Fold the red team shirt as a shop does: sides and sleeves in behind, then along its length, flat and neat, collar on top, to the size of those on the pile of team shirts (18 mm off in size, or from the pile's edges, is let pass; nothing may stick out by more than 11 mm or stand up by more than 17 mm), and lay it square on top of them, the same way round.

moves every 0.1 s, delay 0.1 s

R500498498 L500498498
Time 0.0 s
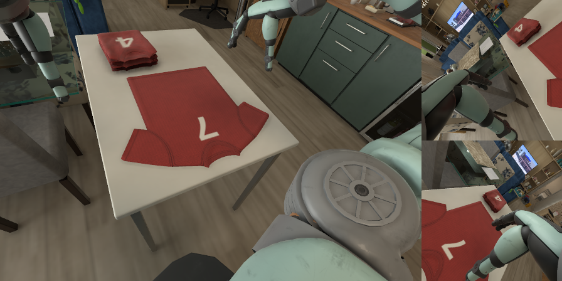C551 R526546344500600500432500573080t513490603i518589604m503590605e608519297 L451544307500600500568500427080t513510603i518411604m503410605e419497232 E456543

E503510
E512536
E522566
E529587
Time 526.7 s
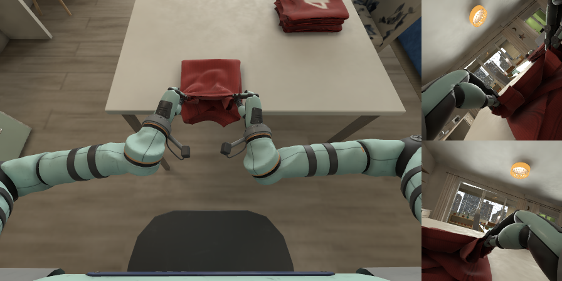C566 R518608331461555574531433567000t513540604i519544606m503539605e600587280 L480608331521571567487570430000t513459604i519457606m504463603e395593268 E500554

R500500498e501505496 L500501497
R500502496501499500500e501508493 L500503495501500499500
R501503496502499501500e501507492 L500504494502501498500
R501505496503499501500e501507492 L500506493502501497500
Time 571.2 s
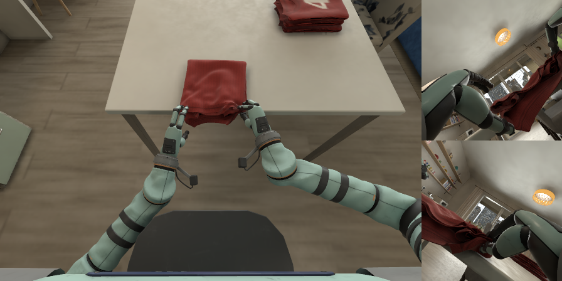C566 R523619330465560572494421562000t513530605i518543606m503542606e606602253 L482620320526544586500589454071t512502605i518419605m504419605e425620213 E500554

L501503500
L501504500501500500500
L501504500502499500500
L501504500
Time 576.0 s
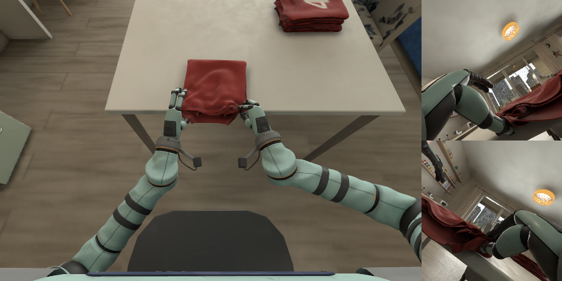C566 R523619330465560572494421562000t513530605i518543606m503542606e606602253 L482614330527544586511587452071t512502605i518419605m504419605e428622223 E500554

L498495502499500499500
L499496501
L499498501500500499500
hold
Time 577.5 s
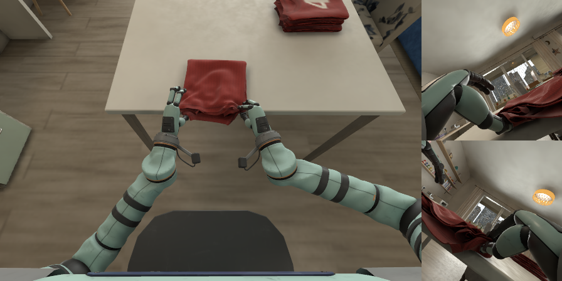C566 R523619330465560572494421562000t513530605i518543606m503542606e606602253 L481613331528548583513584448057t513497605i518428605m504426605e428622224 E500554

L499500500498500500500t500497500i500505500m500505500
L499500500498500499500t500497500i500505500m500505500
L499500500498501499500t500496500i500505500m500505500
L499500499i500505500m500505500
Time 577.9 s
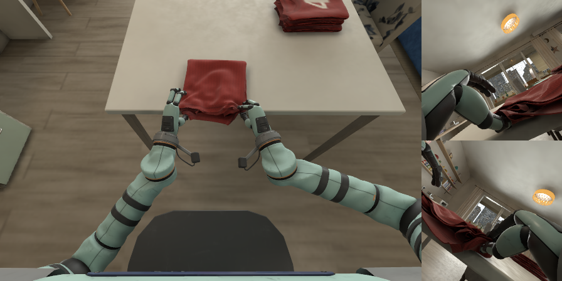C566 R523619330465560572494421562000t513530605i518543606m503542606e606602253 L481614332529550582513582445048t513494605i518434605m504432605e428622224 E500554

L500500499498500499500t500496500i500505500m500505500
L500500500t500496500i500505500m500505500
L499500500498500500500t500496500i500505500m500505500
L499500499498500499500t500496500i500505500m500505500
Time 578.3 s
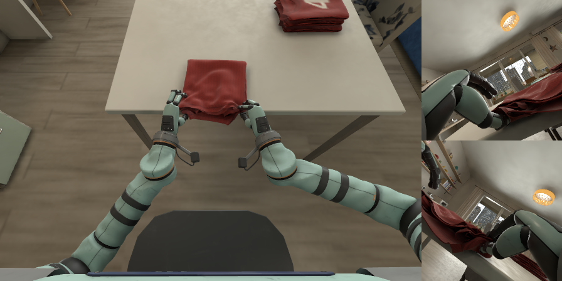C566 R523619330465560572494421562000t513530605i518543606m503542606e606602253 L481615332529552580514580442038t513489605i518440605m504438605e427621224 E500554

L500500498t500495500i500505500m500505500
L500501498t500495500i500505500m500505500
L500501498t500494500i500505500m500505500
L500501498t500495500i500505500m500505500
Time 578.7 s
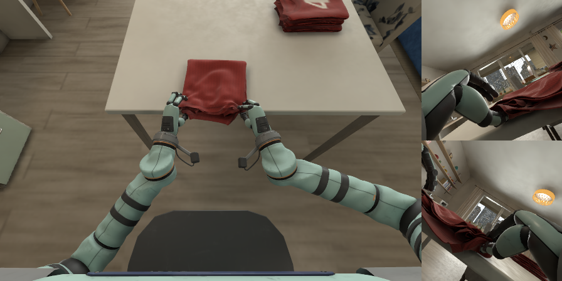C566 R523619330465560572494421562000t513530605i518543606m503542606e606602253 L481616331530553580515580442028t513485605i518445605m504443605e428622224 E500554

L500501497t500494500i500505500m500505500
L500501497t500494500i500505500m500505500
L500501497t500494500i500505500m500505500
L500501497t500494500i500505500m500505500
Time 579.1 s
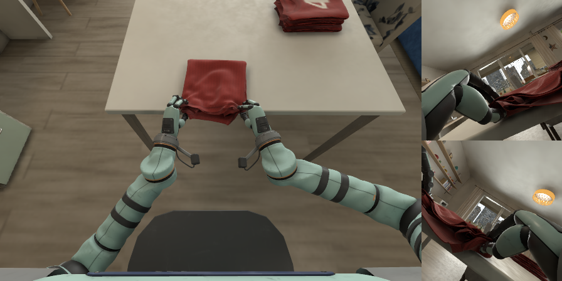C566 R523619330465560572494421562000t513530605i518543606m503542606e606602253 L481617330530553580515580442015t513478605i518452605m504450605e428622222 E500554

L500501498t499494500i500505500m500505500
L500501498t499493500i500506500m500505500
L500501497t500493499i500506499m500505500
L500501497t500492499i500507498m500506499
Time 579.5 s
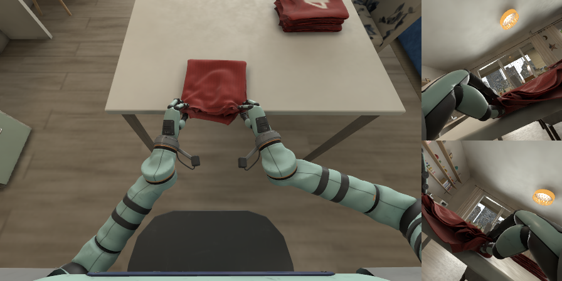C566 R523619330465560572494421562000t513530605i518543606m503542606e606602253 L481618330530553580515580442007t513474605i518455606m504454606e428622222 E500554

Lt500494499m500506499
Lt500496499i500502499m500507499
Lt500487497i499506498m500504498
Lt502471488i497516492m500509494
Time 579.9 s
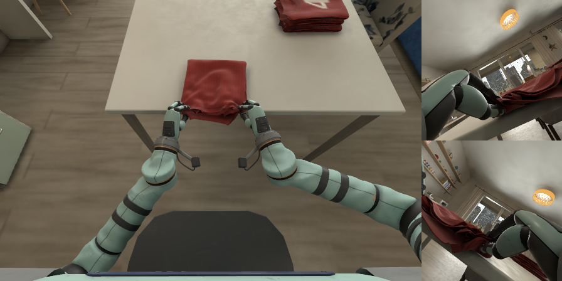C566 R523619330465560572494421562000t513530605i518543606m503542606e606602253 L481618329530553580515580442005t513474606i518457606m504458607e429622221 E500554

Lt505458476i496526485m501513490
Lt506455472i496529482m501516490
hold
Lt506456472
hold
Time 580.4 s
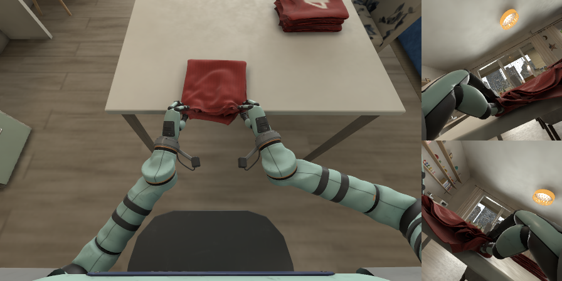C566 R523619330465560572494421562000t513530605i518543606m503542606e606602253 L481618329530553580515580442001t513472605i518457606m504457606e429622221 E500554

Li496529481
R499498500
R500497500 L499497500499501501500t506456472m501516490
R500495500499501500500 L499496500498501501500
R500493501497501500500 L499493501497501501500
R500490502496501500500 L499490502497502501500
